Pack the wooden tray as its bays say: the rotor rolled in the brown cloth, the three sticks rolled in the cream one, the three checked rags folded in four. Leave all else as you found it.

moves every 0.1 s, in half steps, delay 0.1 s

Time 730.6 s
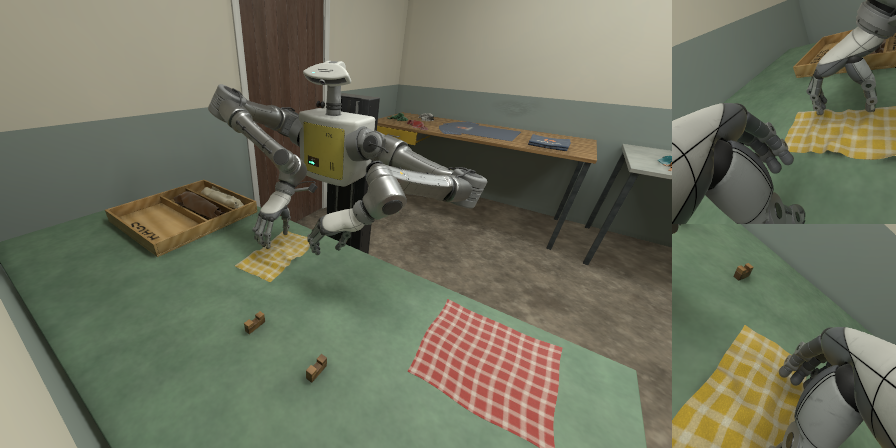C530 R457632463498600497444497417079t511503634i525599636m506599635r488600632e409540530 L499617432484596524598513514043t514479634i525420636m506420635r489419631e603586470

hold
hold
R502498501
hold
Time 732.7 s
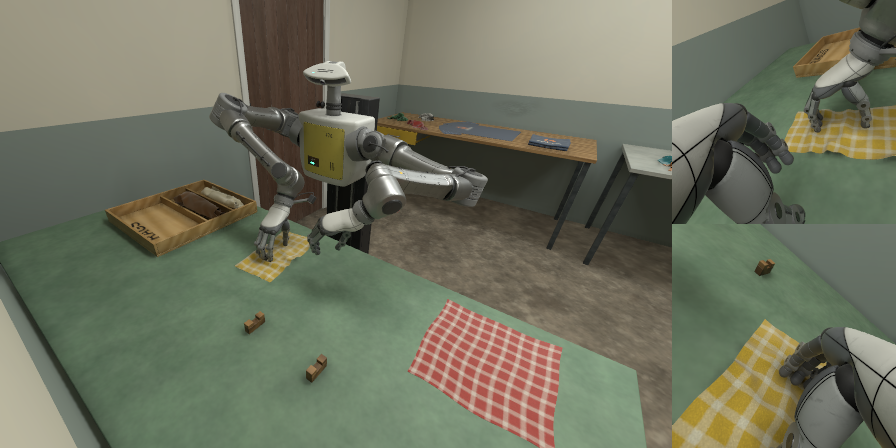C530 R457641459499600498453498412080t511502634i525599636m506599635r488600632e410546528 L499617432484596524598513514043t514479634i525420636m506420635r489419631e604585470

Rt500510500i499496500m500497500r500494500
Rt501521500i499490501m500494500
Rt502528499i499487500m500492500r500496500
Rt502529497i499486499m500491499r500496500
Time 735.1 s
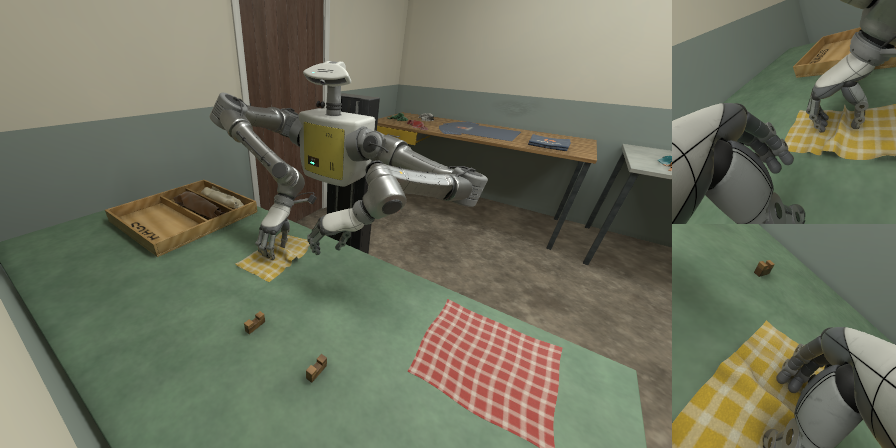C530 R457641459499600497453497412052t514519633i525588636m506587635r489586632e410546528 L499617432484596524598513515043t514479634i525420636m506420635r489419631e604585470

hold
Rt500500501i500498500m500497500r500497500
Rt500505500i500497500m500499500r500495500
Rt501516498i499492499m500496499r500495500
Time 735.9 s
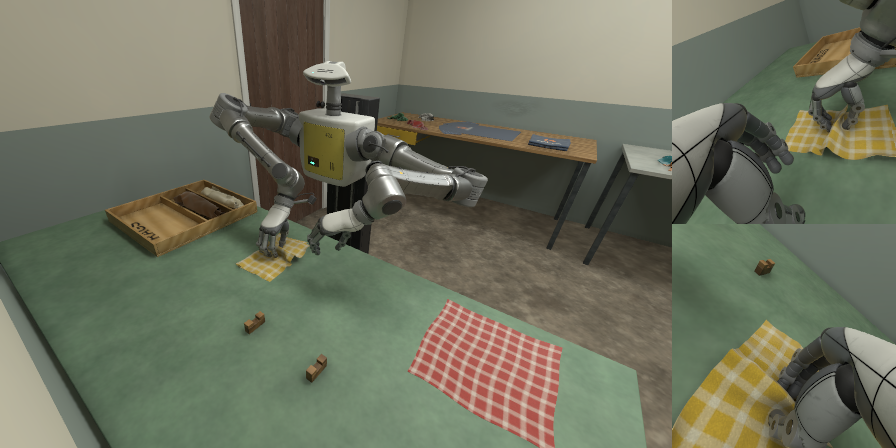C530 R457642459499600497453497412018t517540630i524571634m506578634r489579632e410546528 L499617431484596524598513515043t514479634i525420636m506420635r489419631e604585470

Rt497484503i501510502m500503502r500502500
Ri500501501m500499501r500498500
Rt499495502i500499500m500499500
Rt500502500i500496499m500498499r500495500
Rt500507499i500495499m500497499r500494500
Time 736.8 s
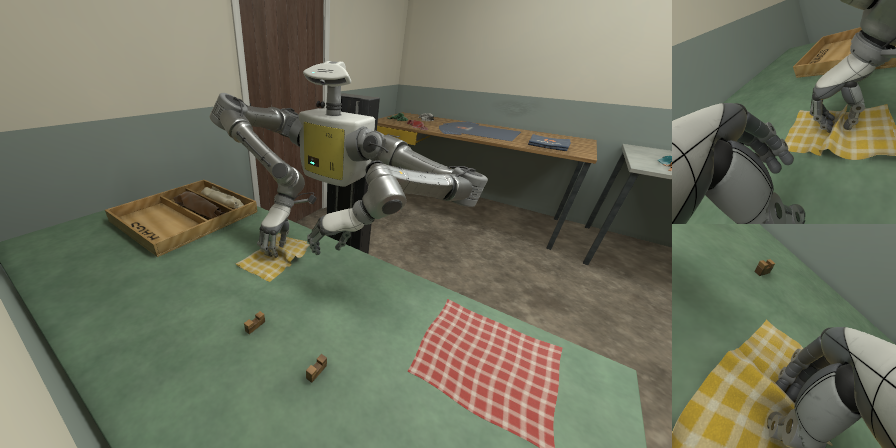C530 R457642459499600497453497412016t517540631i524571634m506574634r489573632e410546528 L499617432484596524598513515043t514479634i525420636m506420635r489419631e604585470

Rt498496502i500500501r500495500
Rt498494503m500499501r500496500
Rt498493502i501502501r500497500
Rr500498500
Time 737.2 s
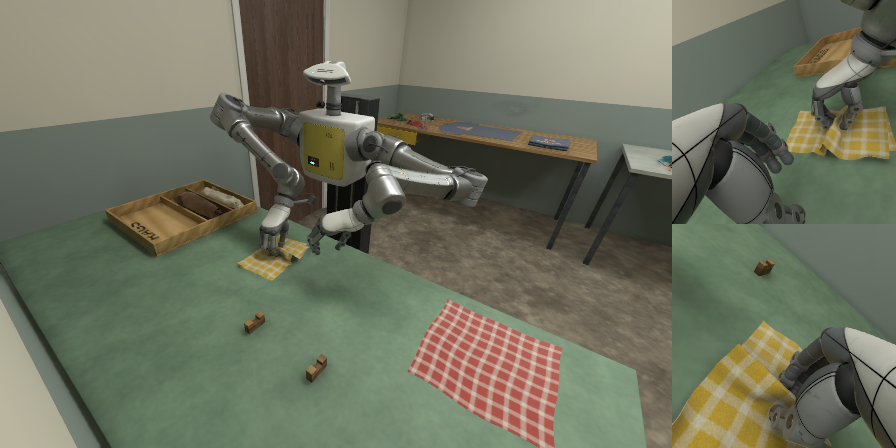C530 R457642459499600497453496412010t517543631i524567634m506570634r489568632e410546528 L499617432484596524598513515043t514479634i525420636m506420635r489419631e604585470

Rt499495502r500498500
Rt499495502i500502501
Ri500502501m500500501
Rt498492502i500502501m500501501r500503500
Rt498490502i500503501r500506500
Rm500502500r500506500
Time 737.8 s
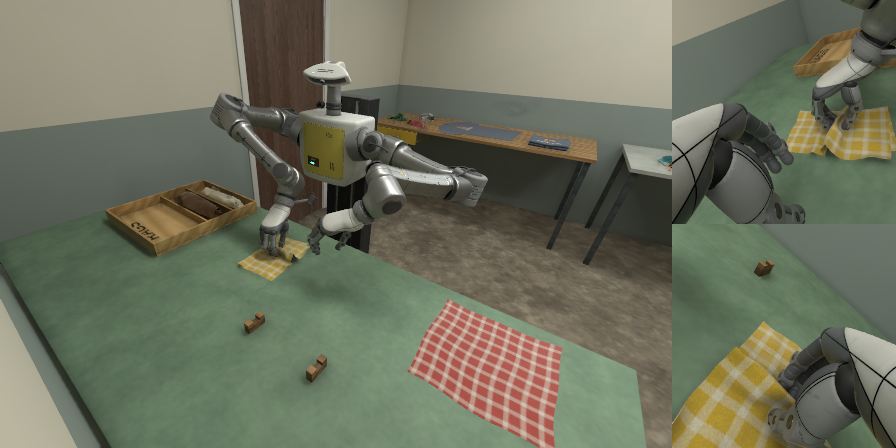C530 R457641459499600497453496412013t517539633i525568635m506570635r489566632e410546528 L499617432484596524598513515043t514479634i525420636m506420635r489419631e604585470

Rt498490501i500503500m500502500
Rt498490501
Rt498490502i501502500
Rt498490502i501502500
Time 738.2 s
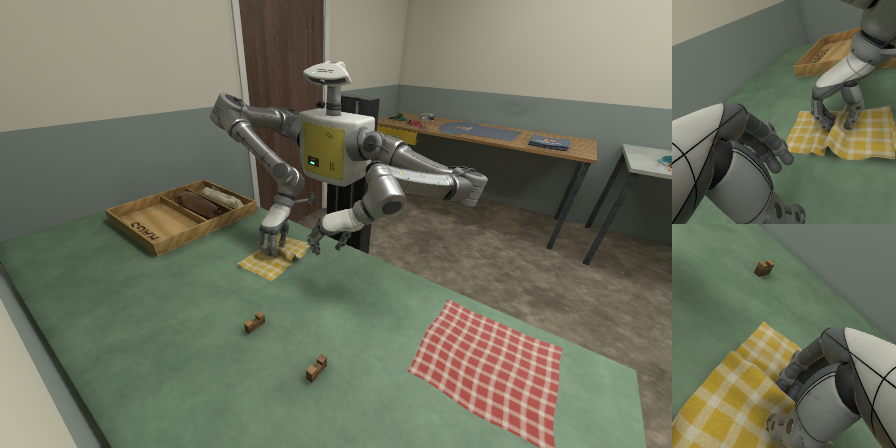C530 R457641459499600497453497412021t516534633i524571635m506572635r489572632e410546528 L499617432484596524598513515043t514479634i525420636m506420635r489419631e604585470

Rt500498501i500497500m500497500r500497500
Rt500503500m500499500r500495500
Rt501515496i499490498m500496499r500495500
Rt500498501i500499500m500499500r500499500
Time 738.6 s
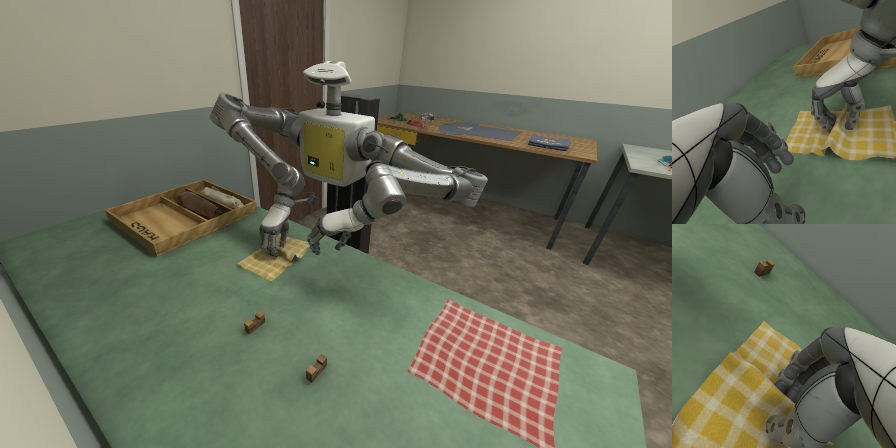C530 R458641459499600497453497412019t516534633i525569635m506570635r489568632e410546528 L499617432484596524598513514043t514479634i525420636m506420635r489419631e604585470

Rt499497502i500498501m500496501r500498500
Rt499496502m500497501
Rt500503499i500497499m500499499r500496500
Rt501517494i499489496m500495497r500495500
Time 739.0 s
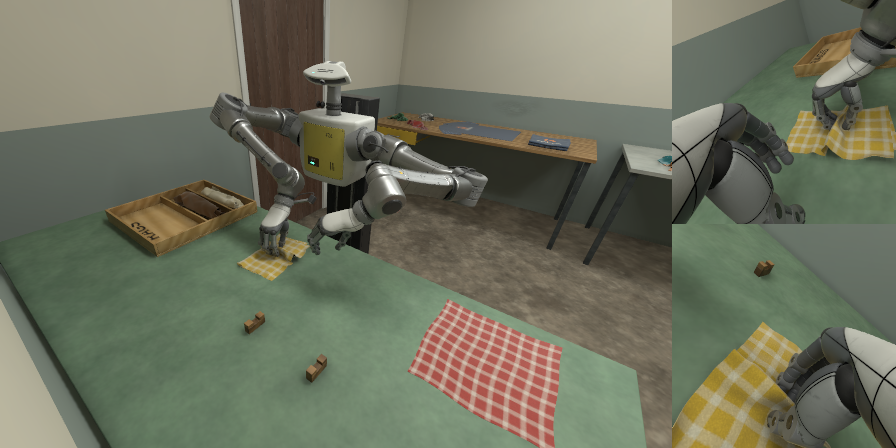C530 R457641459499600497452496412011t517538633i525565636m506566635r489566632e410546528 L499617432484596524598513515043t514479634i525420636m506420635r489419631e604585470

Rt503527489i498484494m500492497
Rt502522490
Rt501520491r500499500
Rt502520491i498486495m500494498r500498500
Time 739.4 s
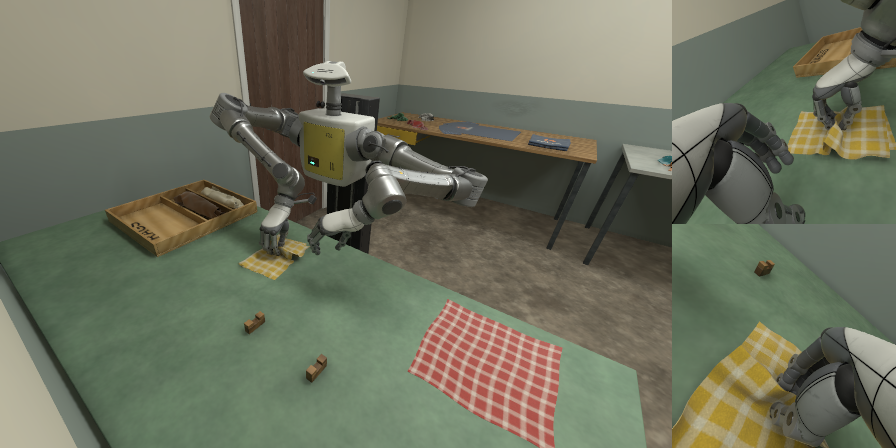C530 R458641459499600497453496412000t518546631i525561634m507563634r489561632e410546528 L499617432484596524598513515043t514479634i525420636m506420635r489419631e604585470

Rt502520491
Rt502521490i498485494m499493497r500498500
Rt502522490r500498500
Rt502522490i497485494
Rt502521490m500494498
Rt502522490i497484494
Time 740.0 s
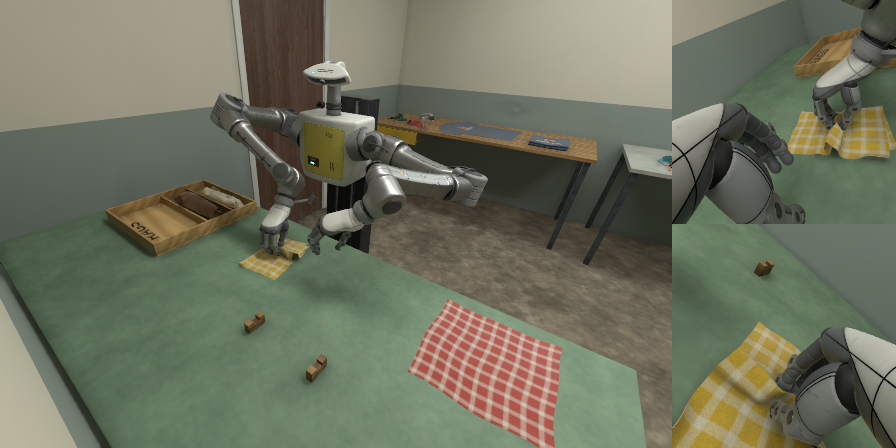C530 R458641459499600497453496412000t518547631i525561635m506561634r489558632e410546528 L499617432484596524598513515043t514479634i525420636m506420635r489419631e604585470

Rt502522490m500494498
Rt502522490r500499500
Rt502523489i497483493m500493497
Rt502523489r500498500
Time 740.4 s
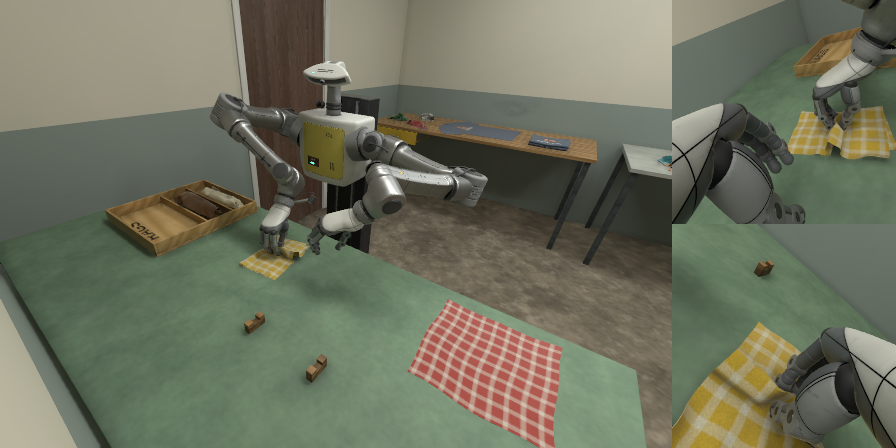C530 R457641459499600496453496412000t518547632i526561635m506561634r489557632e410546528 L499617432484596524598513515043t514479634i525420636m506420635r489419631e604585470

Rt502523489
Rt502523489
Rt502523489
Rt502523489
R499498504t502523489m500492497
R499492504t502523489
R500486503t502523489
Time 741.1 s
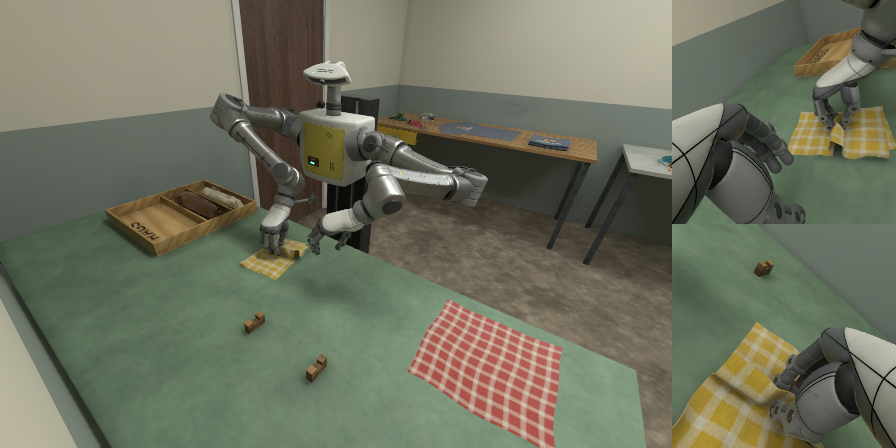C530 R457641459499600497453496412000t518547632i527560635m507561634r489556632e410546528 L499617432484596524598513515043t514479634i525420636m506420635r489419631e604585470

R500480503t502523489
R499478504t502523489
R499478504t502523489
R500478503t502523489
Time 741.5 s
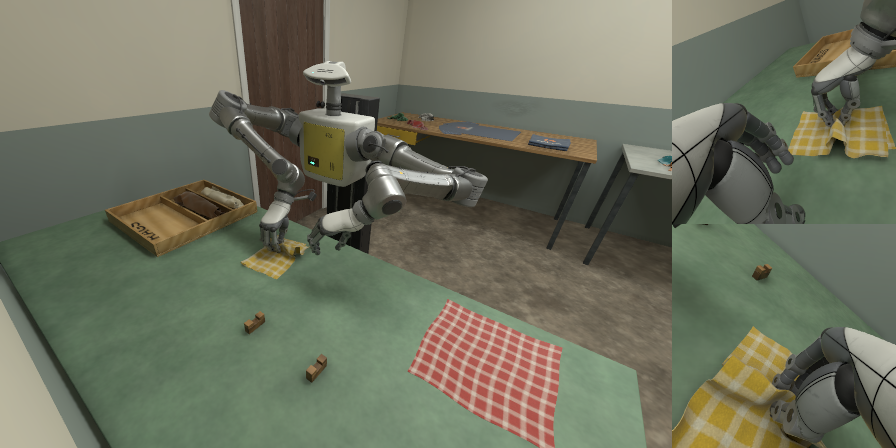C530 R457638459499600497453496412000t518548632i527560635m507560635r489556632e410544529 L499617432484596524598513515043t514479634i525420636m506420635r489419631e604585470

R500476500t502523489
R499474502t502523489r500499500
R500472503t502523489i495483493
R500472503t502523489
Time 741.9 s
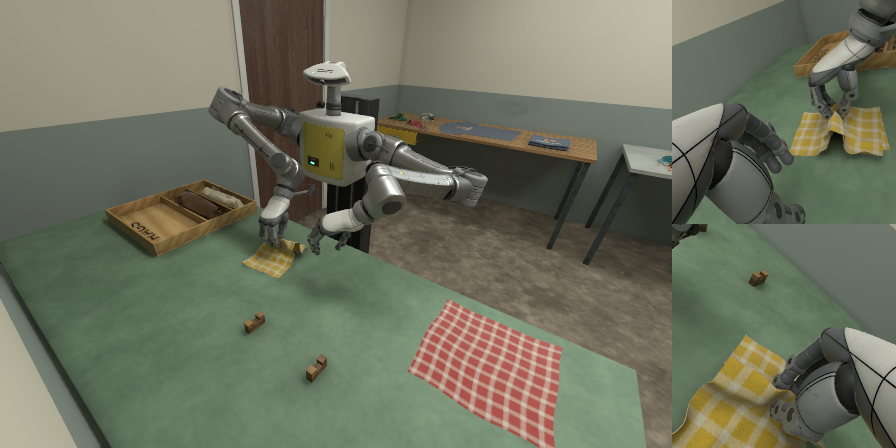C530 R457633459499600497453497412000t518548632i527560635m507561635r489556632e409541530 L499617432484596524598513515043t514479634i525420636m506420635r489419631e604585470

R500474503t502523489
R499482504t502523489i494483493
Rt502523489m499491497
Rt502524488m499491496
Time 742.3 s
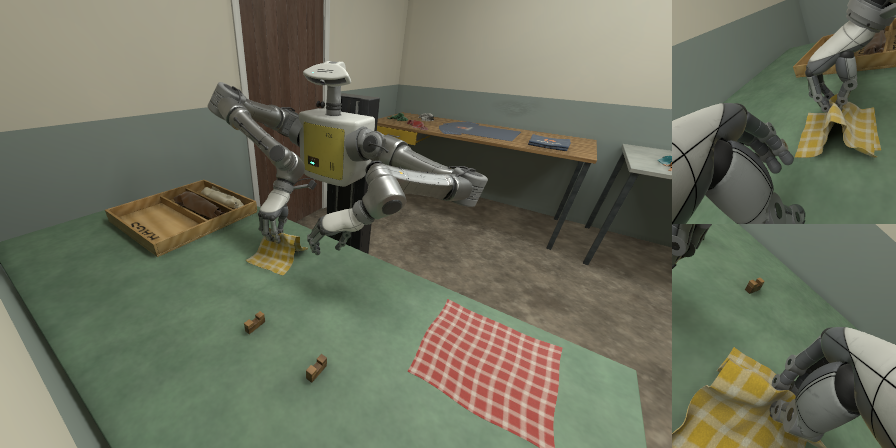C530 R458628459499600497453497412000t518548632i527560635m507560635r489555632e409538531 L499617432484596524598513515043t514479634i525420636m506420635r489419631e604585470

Rt502524488i495482492r500499500
Rt502524488i496481492
Rt502524489
Rt502524489
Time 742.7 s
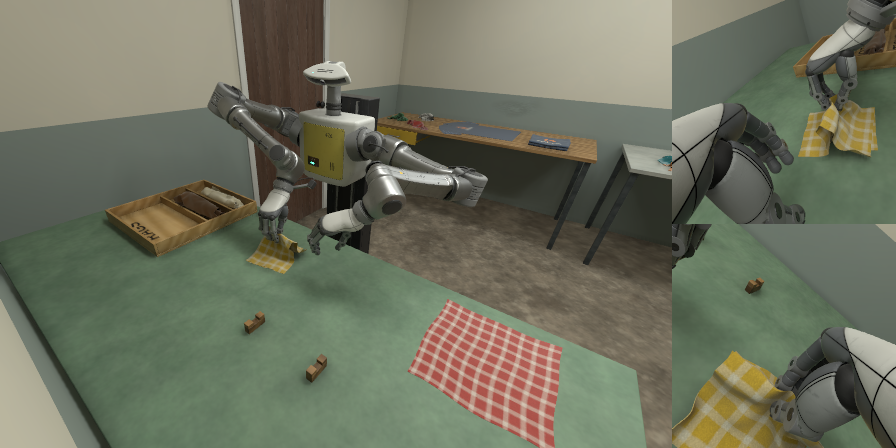C530 R457628459499600497453497412000t518548632i525561636m507559634r489554632e409538531 L499617432484596524598513515043t514479634i525420636m506420635r489419631e604585470

R498498503t502524488
Rt502524488m499492496
Rt502524488
Rt502524488
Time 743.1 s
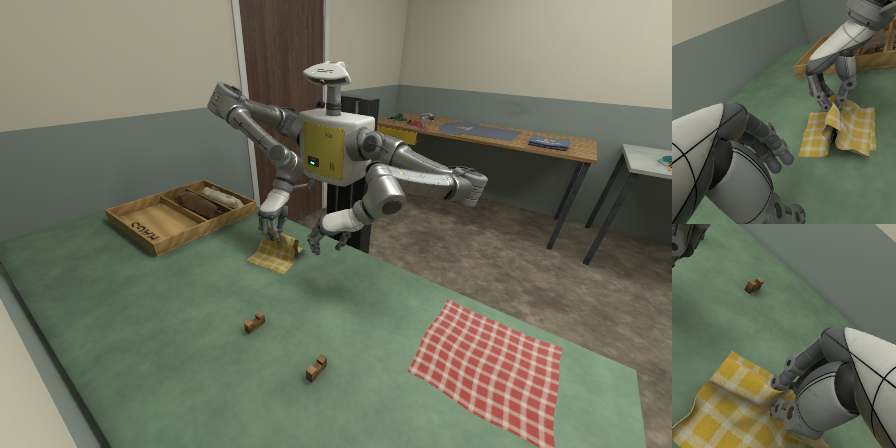C530 R457628459499600497453497412000t518549632i529559636m506559634r489554632e409538531 L499617432484596524598513515043t514479634i525420636m506420635r489419631e604585470

Rt502524488
Rt502524488
Rt502524488
Rt502524488
R500490503t502524488
R500474503t502524488
R500462503t502524488
R500458503t502524488
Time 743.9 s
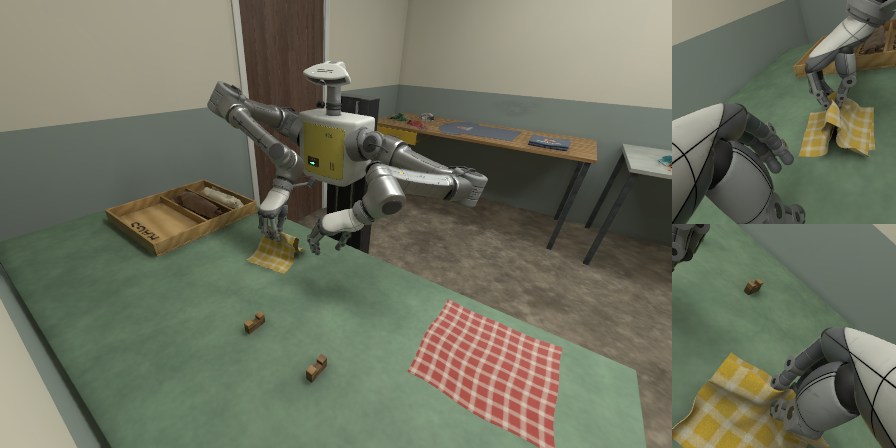C530 R457626459499600497453497412000t518549632i529559636m506559634r489554632e409537532 L499617432484596524598513515043t514479634i525420636m506420635r489419631e604585470

R499460502t502524488
R499460502t502524488
R500458503t502524488
R500458503t502524488
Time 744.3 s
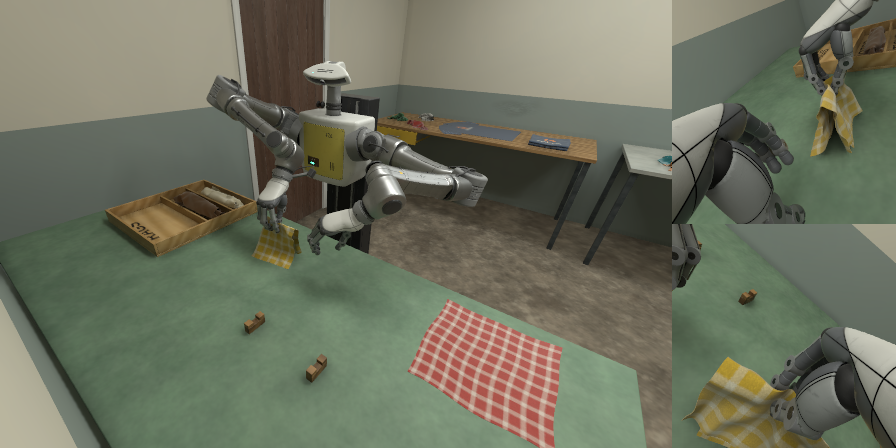C530 R457618459499600497453497412000t518549632i529559636m506559634r489554632e408532534 L499617432484596524598513515043t514479634i525420636m506420635r489419631e604585470

R496458505t502524488
R494458505500502500500t502524488
R488458503497504500500t502524488
R479458504497506500500t502524488
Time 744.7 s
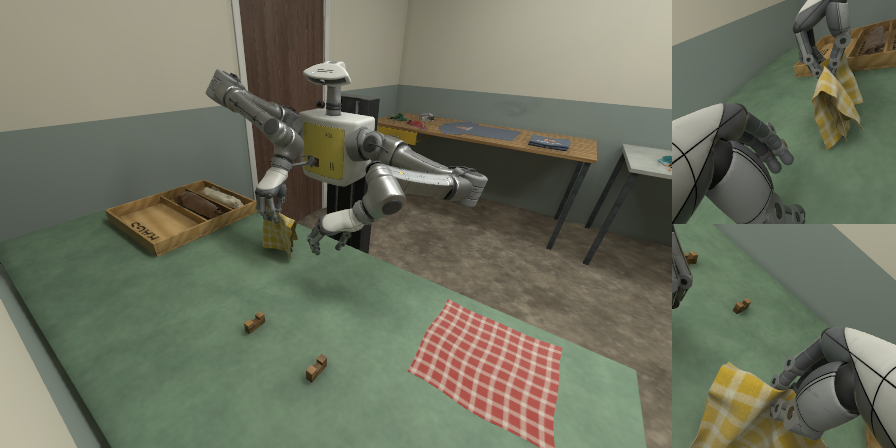C530 R457609460499600497452496412000t518549632i529559636m506559634r489554632e407528537 L499617432484596524598513515043t514479634i525420636m506420635r489419631e604585470

R472456506499506502500t502524488
R468456508499506502500t502524488
R475466506499506502500t502524488
R486484505t502524488
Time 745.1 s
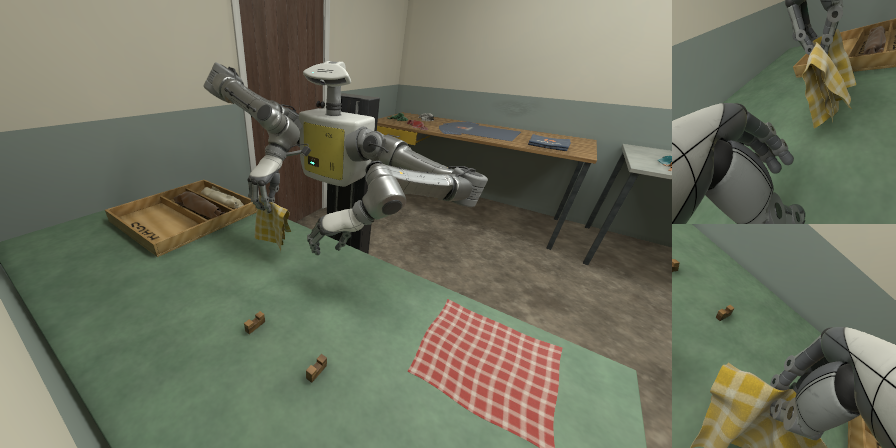C530 R451600460498600495448495415000t518549632i529559636m506559634r489554632e405523541 L499617432484596524598513515043t514479634i525420636m506420635r489419631e604585470

Rt502524488
R500498503t502524488
R500498503t502524488
Rt502524488
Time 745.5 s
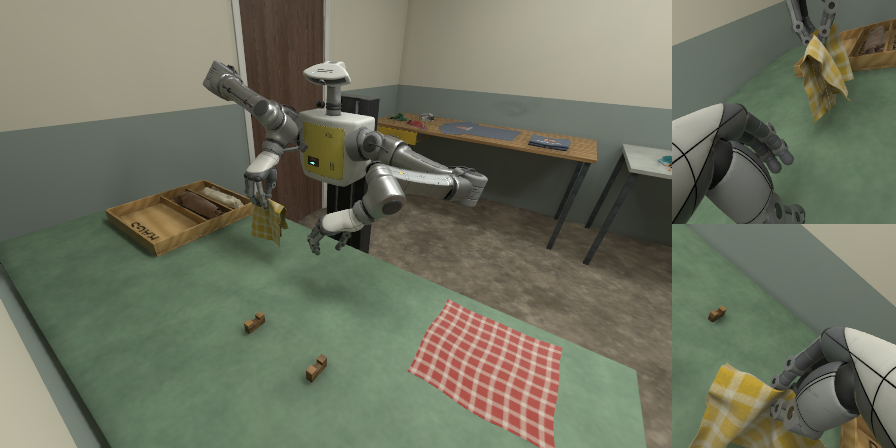C530 R450598460497600495447494415000t518549632i529559636m506559634r489554632e404522542 L499617432484596524598513515043t514479634i525420636m506420635r489419631e604585470

Rt502524488
Rt502524488
Rt502524488
Rt502524488
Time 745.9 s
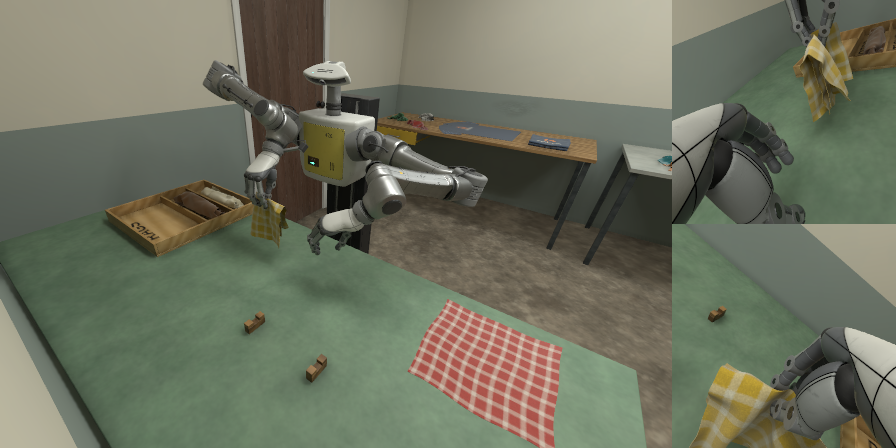C530 R450598460497600495447494415000t518549632i529559636m506559634r489554632e404522542 L499617432484596524598513515043t514479634i525420636m506420635r489419631e604585470

Rt502524488
Rt502524488
Rt502524488
Rt502524488
Rt502524488
Rt502524488
Rt502524488
R488496499498504499500t502524488
R467492490498516499500t502524488
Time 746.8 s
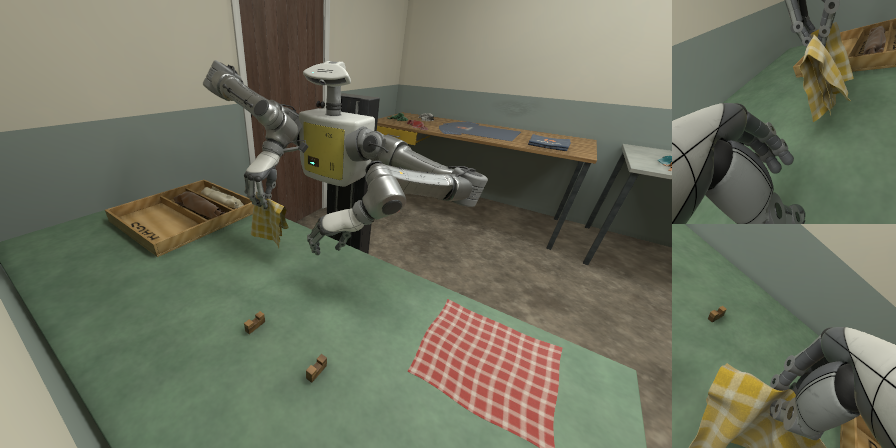C530 R450598460497600495447494415000t518549632i529559636m506559634r489554632e404522542 L499617432484596524598513515043t514479634i525420636m506420635r489419631e604585470

R452490483500524500500t502524488
R449490484500526500500t502524488
R450490487499524502500t502524488
R450490489499524502500t502524488
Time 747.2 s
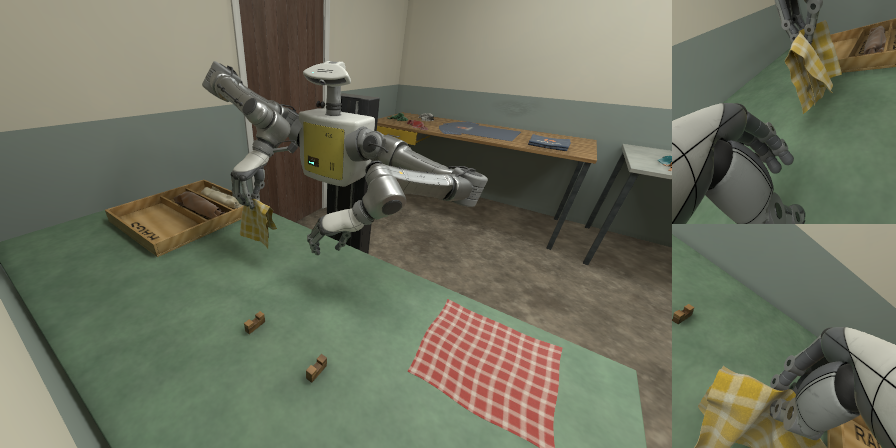C530 R440597456497600495434495425000t518549632i529559636m506559634r489554632e404523542 L499617432484596524598513515043t514479634i525420636m506420635r489419631e604585470

R449492494500526500500t502524488
R448492495500526500500t502524488
R450492497499526502500t502524488
R453494499499526502500t502524488
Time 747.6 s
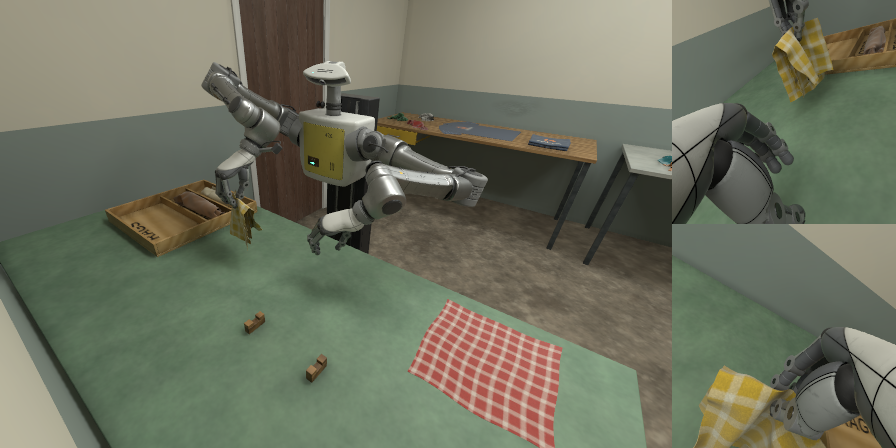C530 R429595454496600496421495439000t518549632i529559636m506559634r489554632e403524542 L499617432484596524598513515043t514479634i525420636m506420635r489419631e604585470

R452496503500526500500t502524488
R452496506500526500500t502524488
R453496509500526500500t502524488
R453496512500524500500t502524488
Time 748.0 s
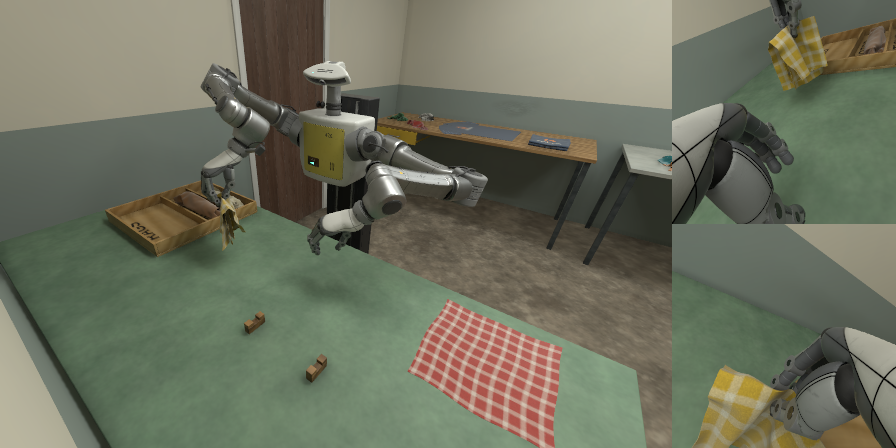C530 R419595454496600497411495456000t518549632i529559636m506559634r489554632e402525542 L499617432484596524598513515043t514479634i525420636m506420635r489419631e604585470

R451496515502524501500t502524488
R448496515500526500500t502524488
R449496517500526500500t502524488
R448498518500526500500t502524488
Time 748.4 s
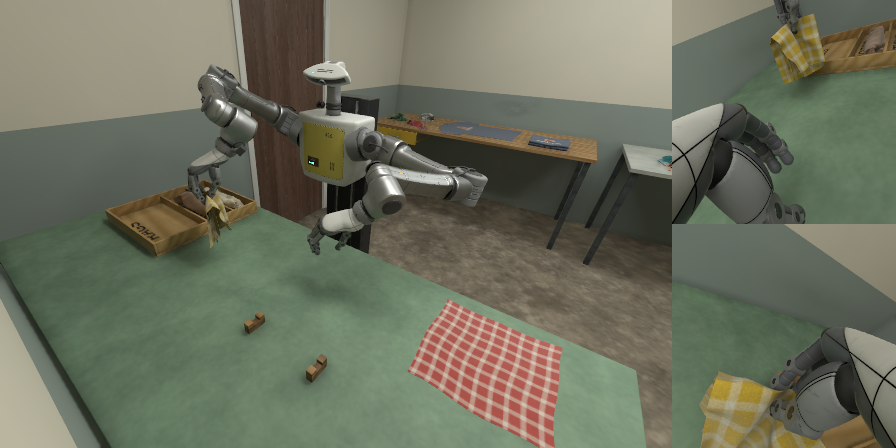C530 R408594457496600498404495473000t518549632i529559636m506559634r489554632e400526543 L499617432484596524598513515043t514479634i525420636m506420635r489419631e604585470

R449498521500526500500t502524488
R447498522500526500500t502524488
R448498525500526500500t502524488
R449498527500524500500t502524488
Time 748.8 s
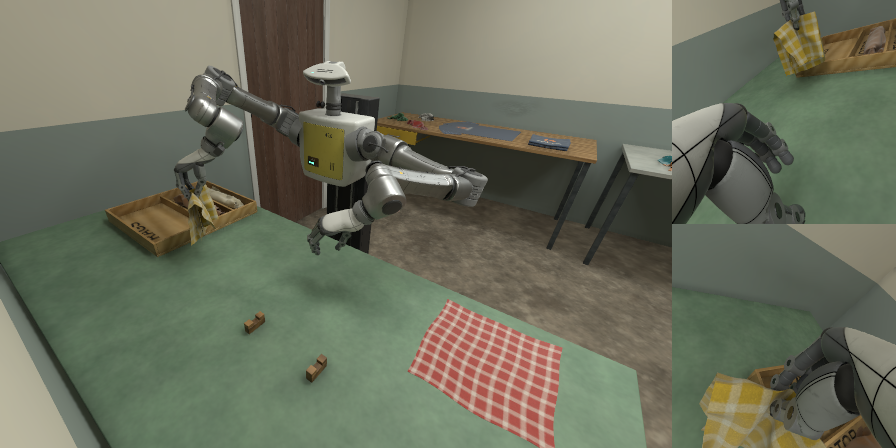C530 R397594460496600499400496492000t518549632i529559636m506559634r489554632e397527544 L499617432484596524598513515043t514479634i525420636m506420635r489419631e604585470

R451498528500524500500t502524488
R454498530500526500500t502524488
R452498533500526500500t502524488
R453498535501526498500t502524488e490504507
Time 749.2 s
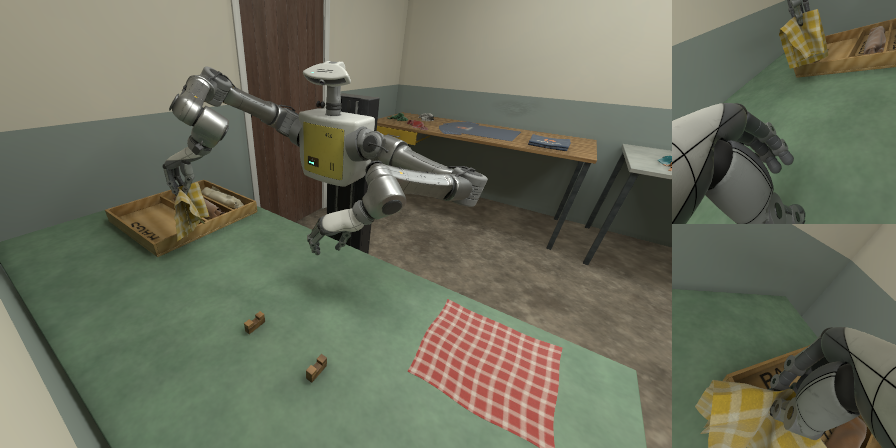C530 R387594466496600499401496511000t518549632i529559636m506559634r489554632e393528546 L499617432484596524598513515043t514479634i525420636m506420635r489419631e604585470

R452498536501526498500t502524488
R452498536500526500500t502524488
R451500538500524500500t502524488
R451502538498524499500t502524488
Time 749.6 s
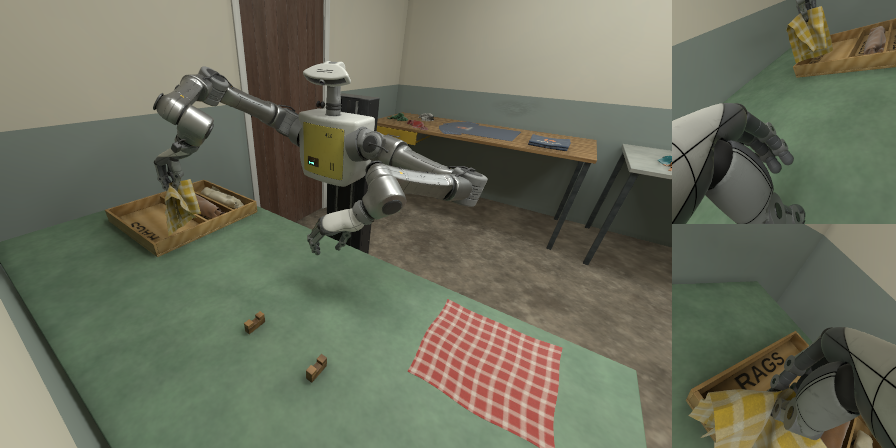C530 R376594473497600500405497530000t518549632i529559636m506559634r489554632e390528550 L499617432484596524598513515043t514479634i525420636m506420635r489419631e604585470

R449502539500526497500t502524488
R449502539501526498500t502524488
R451502538500526500500t502524488
R453502537498526499500t502524488
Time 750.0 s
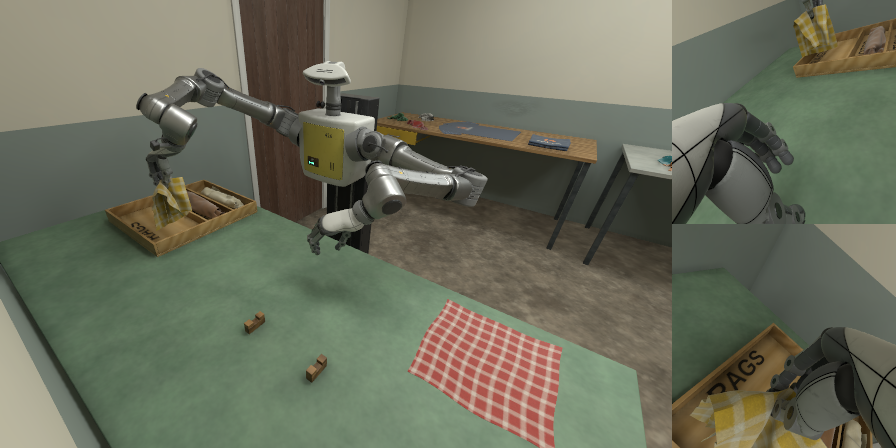C530 R366595481498600500412498547000t518549632i529559636m506559634r489554632e385529554 L499617432484596524598513515043t514479634i525420636m506420635r489419631e604585470

R453506537498522499500t502524488
R452512539501516498500t502524488
R452524539501510498500t502524488
R455540536500504500500t502524488
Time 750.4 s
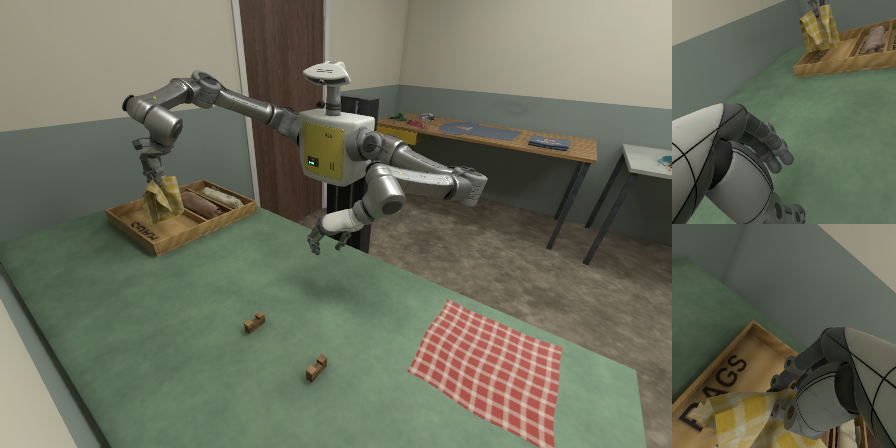C530 R355597488499600500420499559000t518549632i529559636m506559634r489554632e380532558 L499617432484596524598513515043t514479634i525420636m506420635r489419631e604585470

R465536529t502524488
R483520515t502524488
R498502506t502524488
Rt502524488
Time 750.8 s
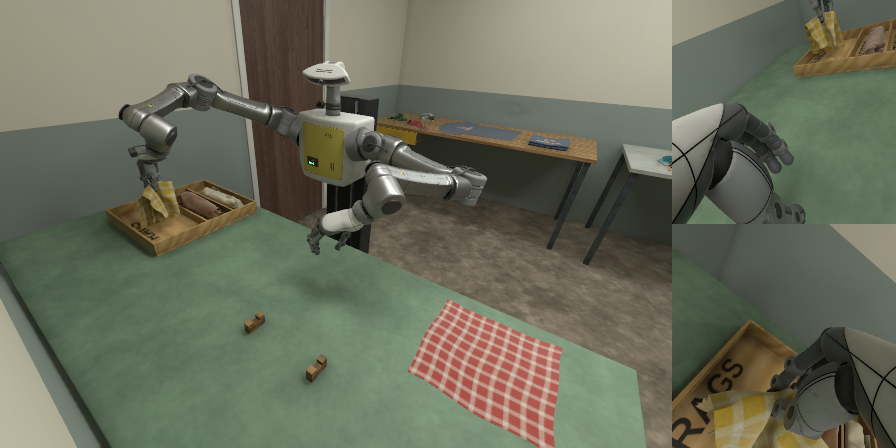C530 R350604492499600500420499560000t518549632i529559636m506559634r489554632e376534561 L499617432484596524598513514043t514479634i525420636m506420635r489419631e604585470

Rt502524488
Rt502524488
Rt502524488
Rt502524488
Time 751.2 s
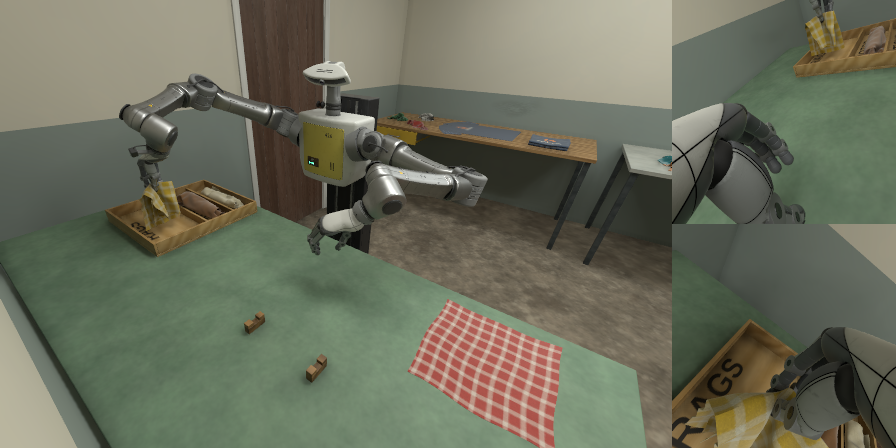C530 R350603492499600500420499560000t518549632i529559636m506559634r489554632e376534562 L499617432484596524598513515043t514479634i525420636m506420635r489419631e604585470

Rt502524488
Rt502524488
Rt502524488
Rt502524488
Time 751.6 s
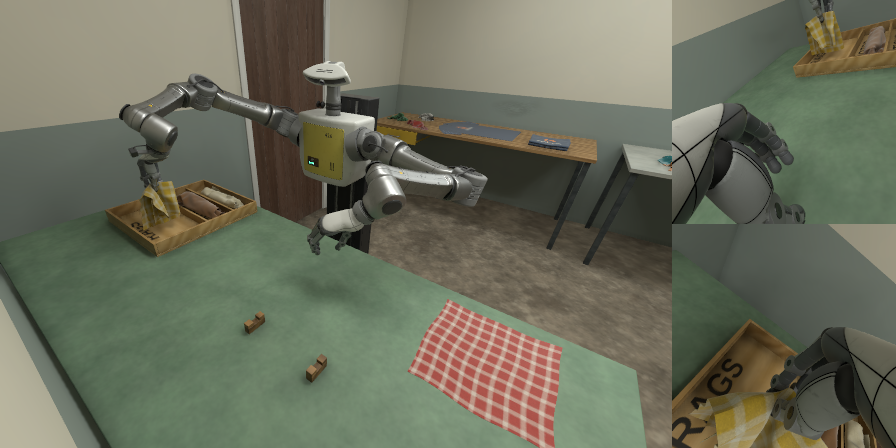C530 R350603492499600500420499560000t518549632i529559636m506559634r489554632e376534562 L499617432484596524598513514043t514479634i525420636m506420635r489419631e604585470

Rt502524488
Rt502524488
Rt502524488
Rt502524488
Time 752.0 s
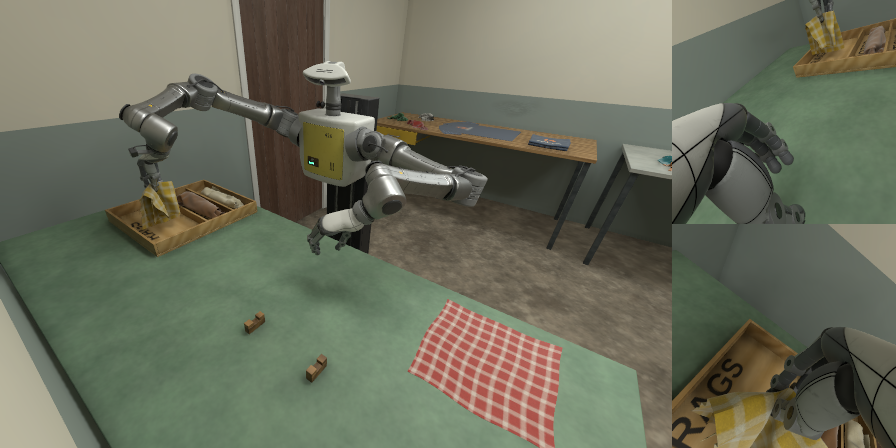C530 R350603492499600500420499560000t518549632i529559636m506559634r489554632e376534561 L499617432484596524598513515043t514479634i525420636m506420635r489419631e604585470

Rt502524488
Rt502524488
Rt502524488
Rt502524488
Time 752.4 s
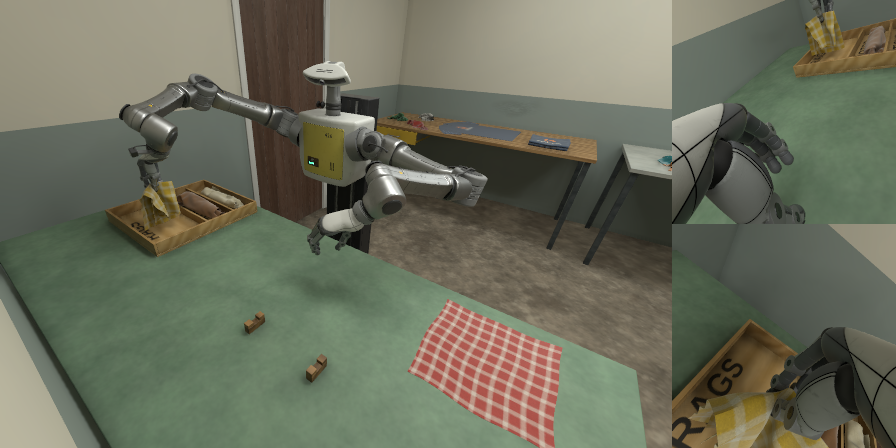C530 R350603492499600500420499560000t518549632i529559636m506559634r489554632e376534561 L499617432484596524598513515043t514479634i525420636m506420635r489419631e604585470

Rt502524488
Rt502524488
Rt502524488
Rt502524488
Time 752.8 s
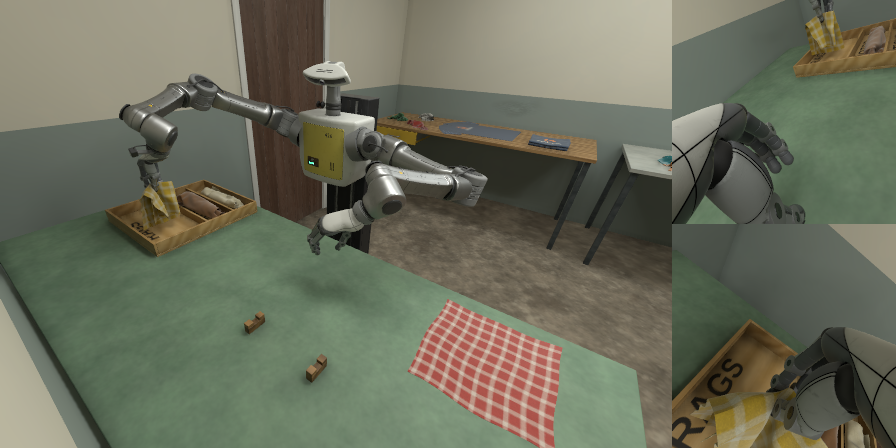C530 R350603492499600500420499560000t518549632i529559636m506559634r489554632e376534561 L499617432484596524598513515043t514479634i525420636m506420635r489419631e604585470

Rt502524488
R499502504496500502500t502524488
R501510508488500509500t502524488
R501516511482500514500t502524488
R500518513478500516500t502524488
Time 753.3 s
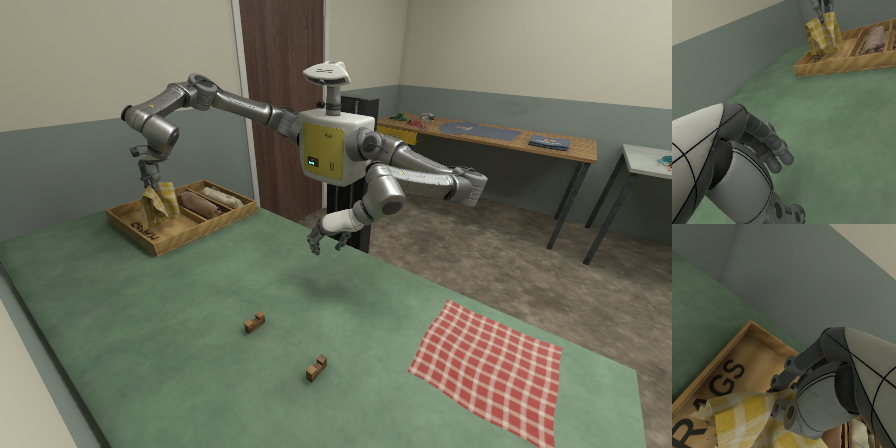C530 R350605492496600497420499560000t518549632i529559636m506559634r489554632e375534563 L499617432484596524598513515043t514479634i525420636m506420635r489419631e604585470

R500518513479500514500t502524488
R497520513482500514500t502524488
R496522512484500511500t502524488
R491520511489500504500t502524488
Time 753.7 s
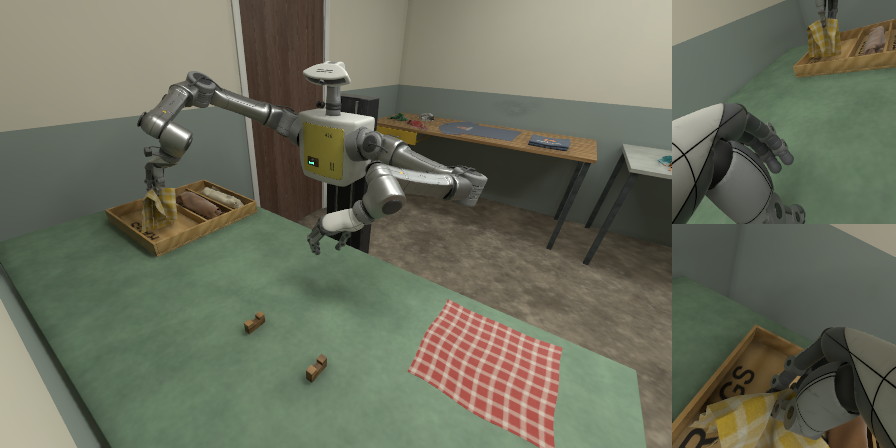C530 R349609494485597482420499560000t518549632i529559636m506559634r489554632e371533569 L499617432484596524598513515043t514479634i525420636m506420635r489419631e604585470

R489520511496500499500t502524488
R487520513498502496500t502524488
R486520515498500496500t502524488
R485518513498500496500t502524488e494508505
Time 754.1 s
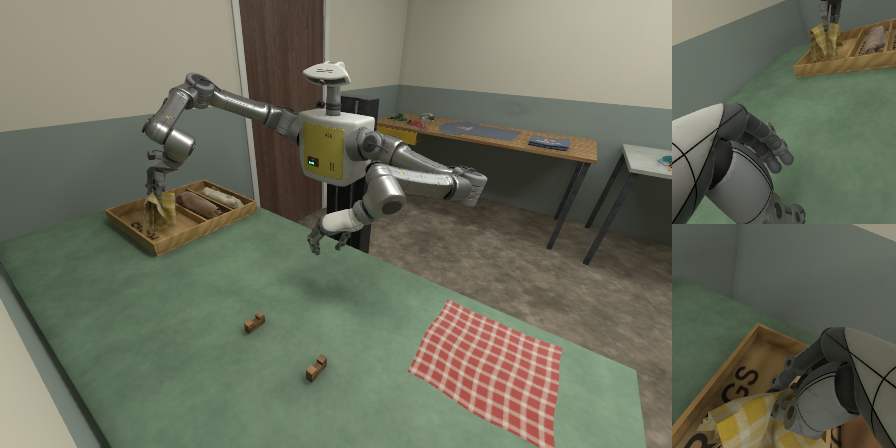C530 R347614496484596477420501560000t518549632i529559636m506559634r489554632e369535572 L499617432484596524598513515043t514479634i525420636m506420635r489419631e604585470

R485516513498500496500t502524488
R485514513499500494500t502524488
R483516515500500493500t502524488
R483516515500500493500t502524488
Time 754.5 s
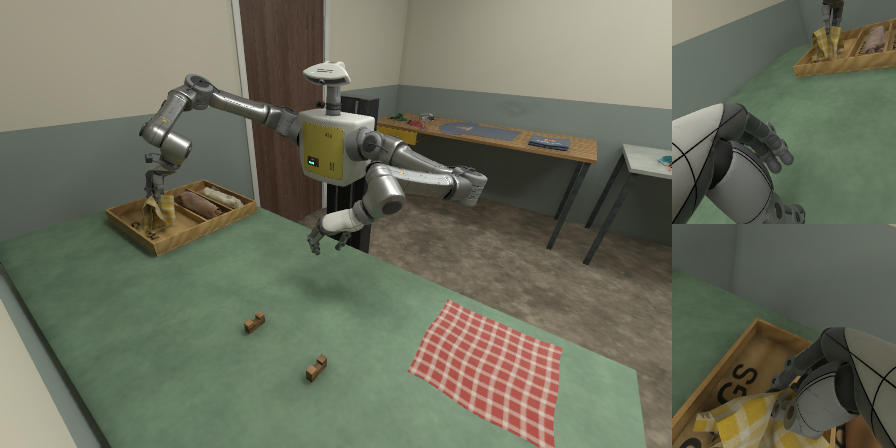C530 R344617498488596476420505560000t518549632i529559636m506559634r489554632e367536574 L499617432484596524598513514043t514479634i525420636m506420635r489419631e604585470

R483516515499500494500t502524488
R483514515499500494500t502524488
R483512515499500494500t502524488
Rt502524488
